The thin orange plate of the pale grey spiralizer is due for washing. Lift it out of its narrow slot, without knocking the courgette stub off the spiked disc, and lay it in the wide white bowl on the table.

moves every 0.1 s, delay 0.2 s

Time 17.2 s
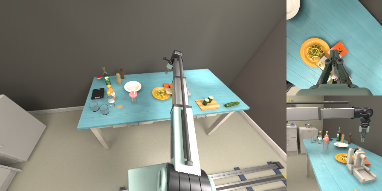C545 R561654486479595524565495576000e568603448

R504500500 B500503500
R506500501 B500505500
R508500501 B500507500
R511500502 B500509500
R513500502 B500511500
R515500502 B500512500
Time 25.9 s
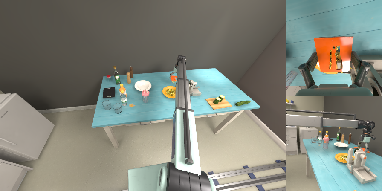C545 R587676493492600497600508501091e587620470

R433499494506489501500
R433500494506488500500
R433501494506489500500
R433502494507489500500
R433503494506489500500
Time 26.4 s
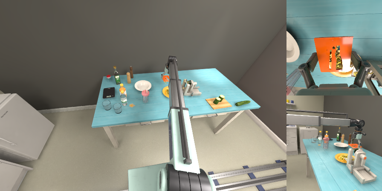C545 R560675491491600505598508518091e560619463

R433505494506490500500
R433506493506490500500
R433508494506490500500
R434509493505491500500
R434510494505491500500
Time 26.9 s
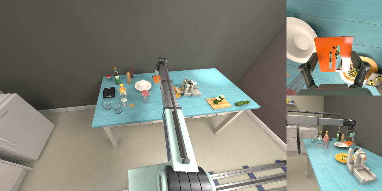C545 R537676489491599511595506531091e542621458

R436511494505491499500
R439511494505492499500
R446511495504493499500
R454510495503494500500
R466507497502496500500
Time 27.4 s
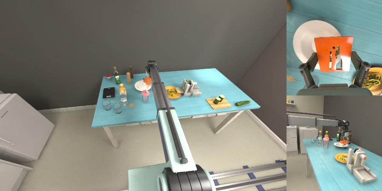C545 R512680487490598516591502542091e520624453

R477505497502497500500
R486502499
R493501499
hold
hold
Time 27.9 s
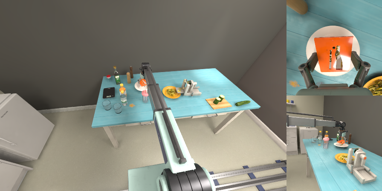C545 R498683485490598519588500548091e508627450

hold
R500504500
R499509501
R498516501
R498520501
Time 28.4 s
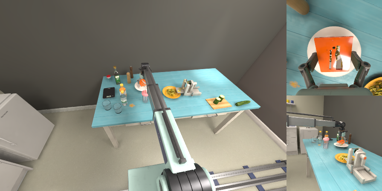C545 R498683485489598519588500548091e508628450

R498520501
R499519501
R499516501
R499513500500500500510
hold
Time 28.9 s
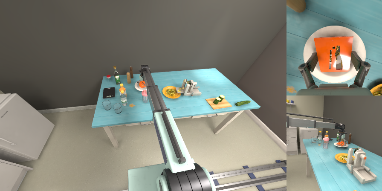C545 R497690486489598519588500548091e508633450

hold
hold
R500501500
hold
hold
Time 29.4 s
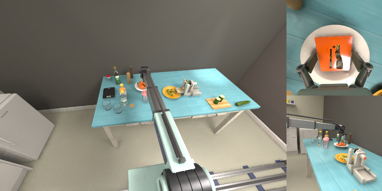C545 R497693486489598519588500548096e507636450

hold
R501494499
R502488498
R502479496502500501500
R503472495504500502500
R504461493508500504500
R505451491511500506500
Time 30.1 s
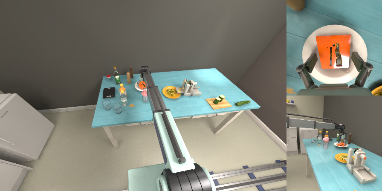C545 R498690485489597520588500548096e508634450

R505448491513500507500
R504449491513500507500
R503461493511500506500
R502471495508500504500
hold
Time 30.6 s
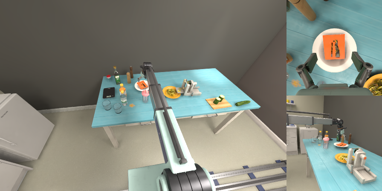C545 R499672482482593533588500548096e513621439

R501492499
R500496500501500501500
hold
hold
R500500500
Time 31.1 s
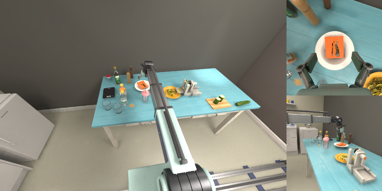C545 R500666481479590538588500548096e515616434

hold
hold
hold
hold
hold
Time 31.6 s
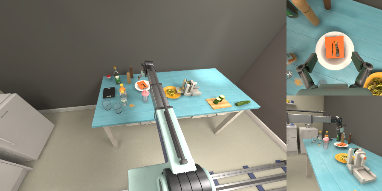C545 R500666481479590539588500548096e515616434

hold
hold
hold
hold
hold
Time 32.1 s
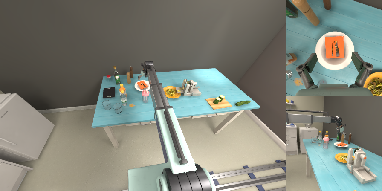C545 R500666481479590539588500548096e515616434

done
